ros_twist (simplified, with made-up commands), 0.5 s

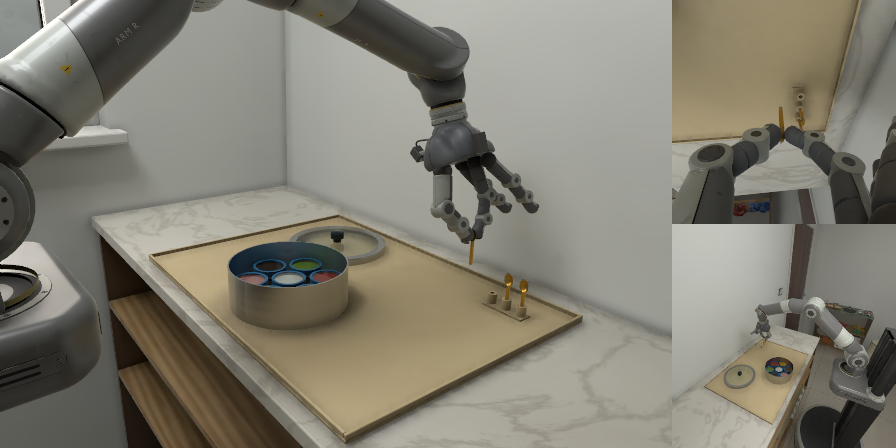R 746 -118 1011, 7 -30 -95, 99 -11 10, 2, tips 0 -15 175, 30 119 162, 0 11 178, -30 116 163. Base. Camera 25 -630 1300, 61 73 -32, 77 -64 1

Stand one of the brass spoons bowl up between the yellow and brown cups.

twist: {linear: {x: -0.244, y: 0.119, z: 0.021}, angular: {x: 0.01, y: 0.00, z: -0.42}}
gripper: {position: 0.000}
thumb: {thumb_x: 0.000, thumb_y: 0.000, thumb_z: 0.000}
index: {index_x: 0.000, index_y: 0.000, index_z: 0.000}
middle: {middle_x: 0.000, middle_y: 0.000, middle_z: 0.000}
ring: {ring_x: 0.000, ring_y: 0.000, ring_z: 0.000}
cmd_vel: {linear: {x: 0.000, y: 0.000}, angular: {z: 0.000}}
